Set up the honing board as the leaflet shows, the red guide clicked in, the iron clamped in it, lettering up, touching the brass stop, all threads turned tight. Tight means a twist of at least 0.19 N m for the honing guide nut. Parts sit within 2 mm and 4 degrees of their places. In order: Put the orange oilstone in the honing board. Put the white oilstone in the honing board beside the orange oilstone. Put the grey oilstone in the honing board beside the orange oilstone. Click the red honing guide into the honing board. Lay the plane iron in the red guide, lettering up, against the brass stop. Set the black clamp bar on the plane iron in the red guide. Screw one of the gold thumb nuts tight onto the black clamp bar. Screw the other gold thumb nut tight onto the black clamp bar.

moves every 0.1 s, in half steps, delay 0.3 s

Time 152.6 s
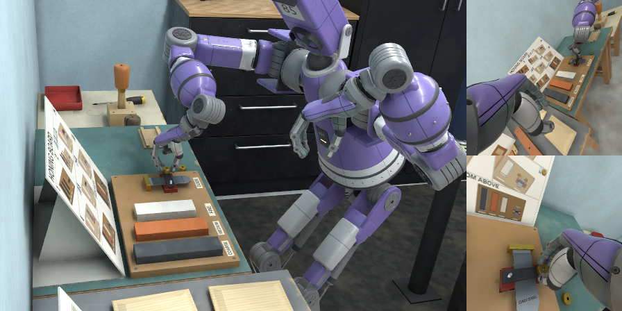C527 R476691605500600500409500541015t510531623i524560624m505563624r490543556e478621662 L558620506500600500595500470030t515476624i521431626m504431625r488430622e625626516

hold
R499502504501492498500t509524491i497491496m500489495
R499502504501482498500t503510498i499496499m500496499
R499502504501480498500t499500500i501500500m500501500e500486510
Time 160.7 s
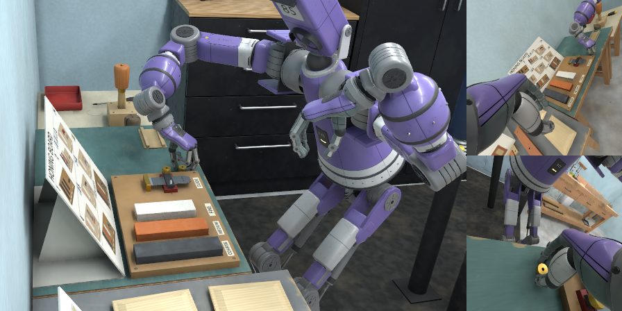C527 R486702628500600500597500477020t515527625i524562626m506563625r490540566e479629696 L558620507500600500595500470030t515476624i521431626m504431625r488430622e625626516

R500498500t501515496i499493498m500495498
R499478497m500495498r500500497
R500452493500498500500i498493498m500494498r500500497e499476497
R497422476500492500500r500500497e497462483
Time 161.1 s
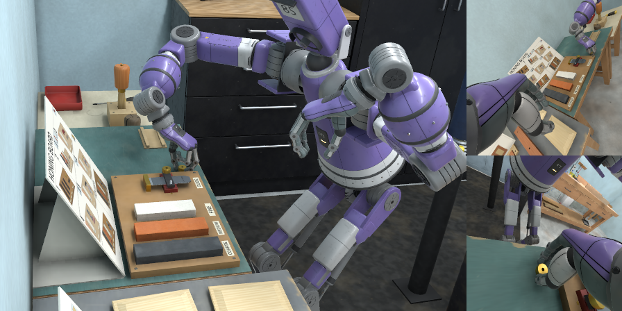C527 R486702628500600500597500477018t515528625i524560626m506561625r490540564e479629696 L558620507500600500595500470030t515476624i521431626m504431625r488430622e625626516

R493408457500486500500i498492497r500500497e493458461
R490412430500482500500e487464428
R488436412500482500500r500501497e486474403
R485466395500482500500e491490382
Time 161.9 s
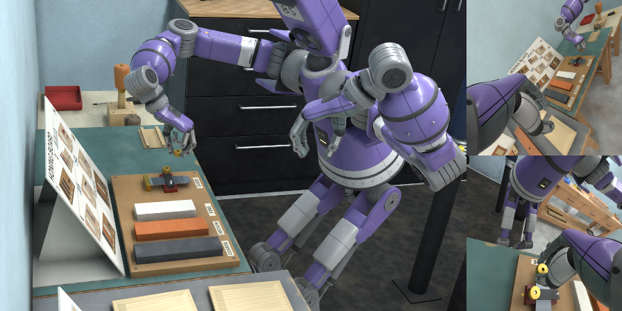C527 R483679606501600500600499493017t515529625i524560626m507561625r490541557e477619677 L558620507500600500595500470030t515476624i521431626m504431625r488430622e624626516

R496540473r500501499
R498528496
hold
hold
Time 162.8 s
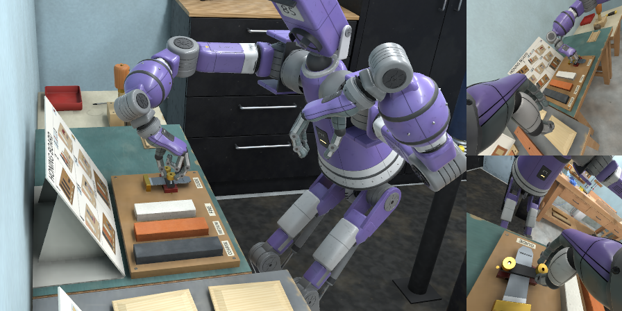C527 R481687590500600500600500502017t515529625i524560626m507561625r490543556e479626653 L558620507500600500595500470030t515476624i521431626m504431625r488430622e624626516

R499514502
R499512502
R500508500
hold
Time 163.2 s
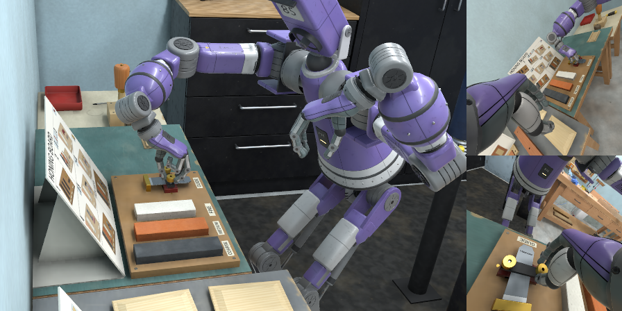C527 R481689590499600500600501503017t515529625i524561626m507561625r490543556e479626652 L558620507500600500595500470030t515476624i521431626m504431625r488430622e624626516

hold
R498502499500516500500t501512497i499493498e496498509
R497502498500536500500t501511497i499494498
R496502499500568500500m499495498e487490561
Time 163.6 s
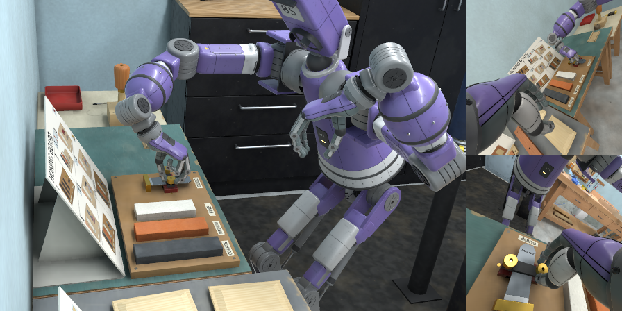C527 R481690590499600500600501503017t515529625i524561626m507561625r490543556e479627652 L558620507500600500595500470030t515476624i521431626m504431625r488430622e624626516

R497504501498592499500t501510498
R497502501498604499500i499494499e489476597
R497502501498600499500t500509498
R497502501498594499500m500496498e501460569
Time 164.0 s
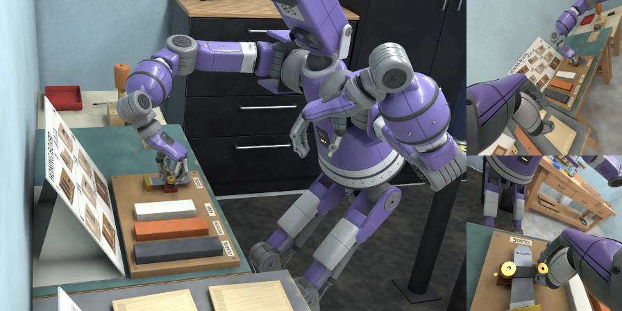C527 R481690590499600500592501462017t516529625i524561626m506561625r490543556e477625663 L558620507500600500595500470030t515476624i521431626m504431625r488430622e625626516

R497502501498590499500i499493498r500500501
R497502501498578499500
R499502502500568500500e510452517
R499502502499560502500i498494498e511452505
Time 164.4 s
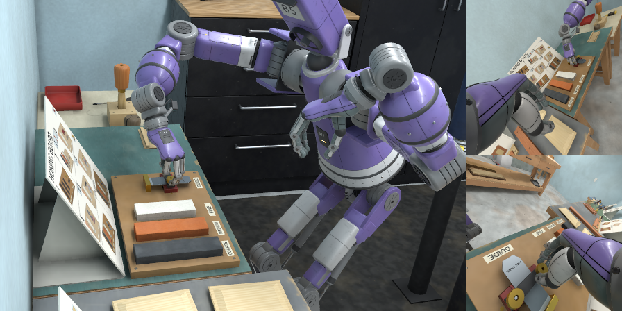C527 R481690590500600500556501417017t516529625i524561626m506562625r490543556e477620675 L558620507500600500595500470030t515476624i521431626m504431625r488430622e625626516

R500502500499556502500e512454493
R500502500500552500500e510460492
R500504500501550498500e502494501
R500502500500550500500e494526513
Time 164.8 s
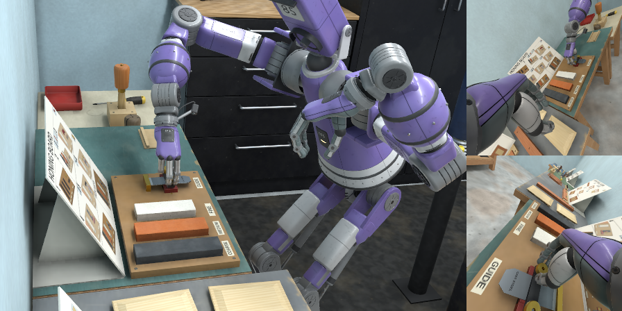C527 R481690590499600500507500400017t515529625i524561626m506562625r490543557e479607679 L558620507500600500595500470030t515476624i521431626m504431625r488430622e625626516

R499502502500552500500
R497502501500552500500
R497502501500552500500
R499502502499558502500
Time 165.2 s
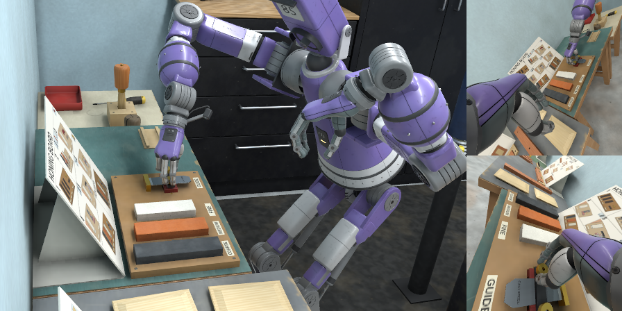C527 R481690590500600500472500404017t514529625i524561626m506562625r490543557e479609680 L558620507500600500595500470030t515476624i521431626m504431625r488430622e624626516

R499502502500568500500
R500502500500582500500e497510440
R500502500500598500500
R500502500500608500500t502509498e506508402
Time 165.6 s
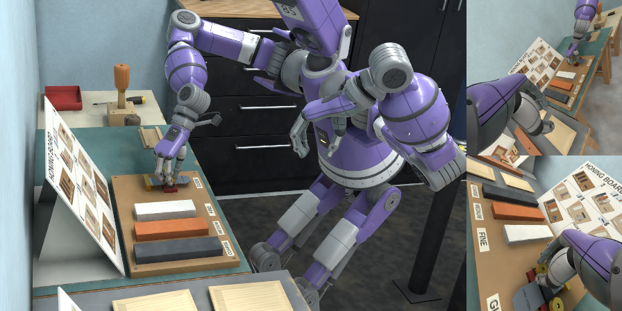C527 R481690590500600500436500423017t515529625i524561626m506562625r490543557e478614677 L558620507500600500595500470030t515476624i521431626m504431625r488430622e624626516

R500502500500610500500
R500502500502616501500e517510393
R500502500503616499500e522510404
R500502500501614498500
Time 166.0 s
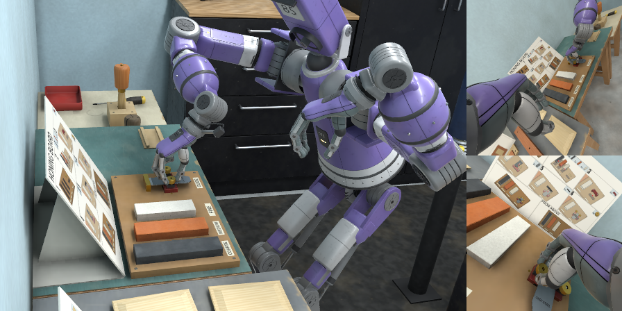C527 R481690590500600499401500484017t515529625i524561626m506562625r490543557e479616660 L558620507500600500595500470030t515476624i521431626m504431625r488430622e625626516

R500502500500614500500e522528433
R500502500501614498500e526512438
R501502498501608498500e530492438
R501500498501572498500
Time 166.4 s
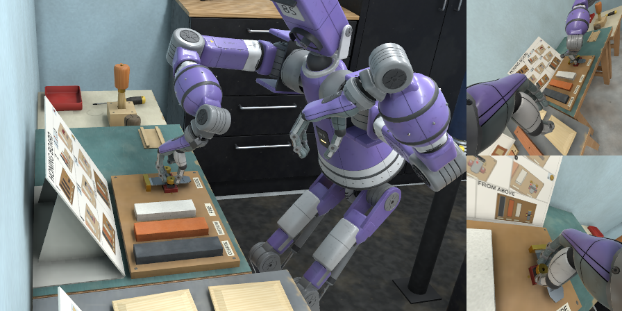C527 R480691590500600499414500552017t515528625i524560626m506561625r490543557e482618647 L558620507500600500595500470030t515476624i521431626m504431625r488430622e624626516

R501500498500528500500
hold
hold
Rt502507498i499496499m500497499
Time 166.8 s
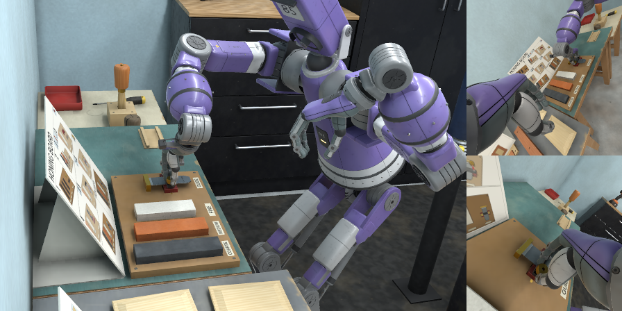C527 R481690590499600500460500592017t514528625i524560626m506562625r490543557e487619636 L558620507500600500595500470030t515476624i521431626m504431625r488430622e624626516

Rt501502500i500499500m500499500
Rt500499500i500501500m500501500
R499500497500492500500t500498500
R499500497500456500500t500498500i500501500m500502500e494480513
R500500500500414500500t500497500i500502500m500502500
R500498500500390500500t500495500i500507500m500505500r500499501e484460548
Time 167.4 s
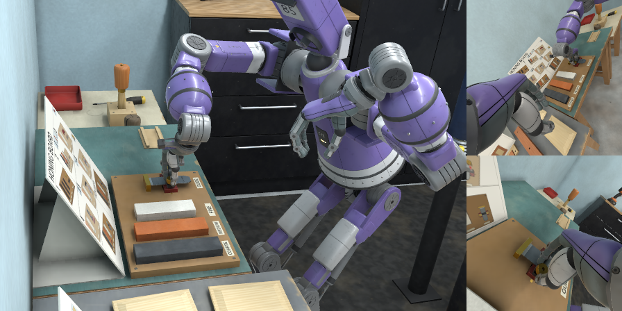C527 R481690590500600500458500591020t514527625i524562626m506563625r490543557e487619636 L558620507500600500595500470030t515476624i521431626m504431625r488430622e624626516

R500500500500386500500i499509499m500507500r500498505
R500500500500384500500t501498500i499506499m500505500r500498506e481468567
R501500503500386500500r500499506
R501498503500386500500r500499504e481476591
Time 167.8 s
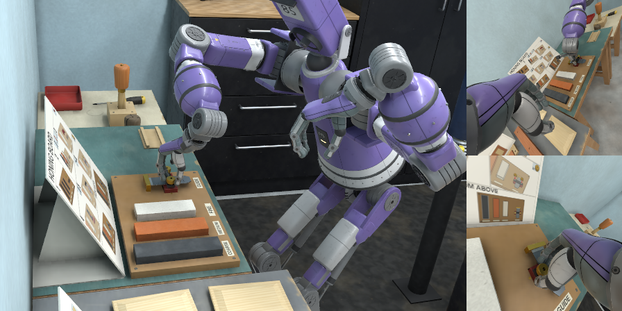C527 R481690590500600500415500553029t514523625i524567626m506568625r490542558e485614641 L558620507500600500595500470030t515476624i521431626m504431625r488430622e624626516

R501500503501386498500r500500503
R500500500501388498500e487492600
R500500500498392499500r500500501e489510601
R497500501498402499500
